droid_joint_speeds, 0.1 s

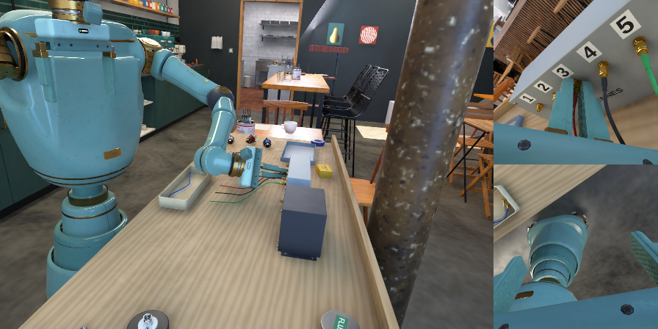R joints 125 53 -92 119 -109 124 -156, 385 -224 1161, 0 0 -100, 0 -100 0, 110. L joints 74 15 -103 75 41 -123 -82, 636 191 921, 77 61 -20, 17 -49 -85, 8. Torso joints 331. Base. Camera 947 -590 1255, -45 82 -35, 87 50 5

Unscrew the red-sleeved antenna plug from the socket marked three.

[0.00, 0.00, 0.00, -0.01, 0.00, 0.00, -0.01, 0.00, -0.05, 0.38, 0.33, 0.50, -0.28, 0.60, 0.78, 0.96, 0.000, 0.000, 0.000, 0.00]
